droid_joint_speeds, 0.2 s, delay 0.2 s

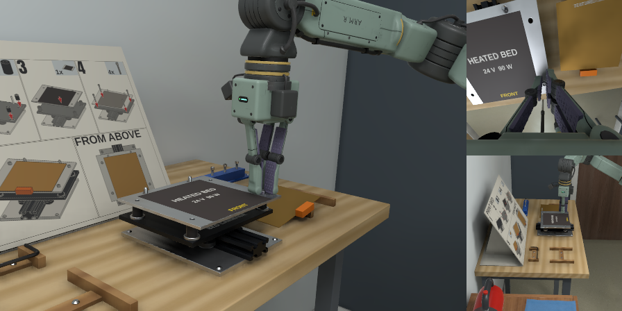R joints -9 111 -81 99 -68 95 82, 461 432 81, 0 0 -100, 46 -89 0, 6. Torso joints 584. Base. Camera -159 628 259, 95 -24 -21, -23 -97 5

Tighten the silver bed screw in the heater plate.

[0.00, 0.00, 0.00, 0.00, 0.00, 0.00, 0.00, 0.82, 0.000, 0.000, 0.000, 0.00]
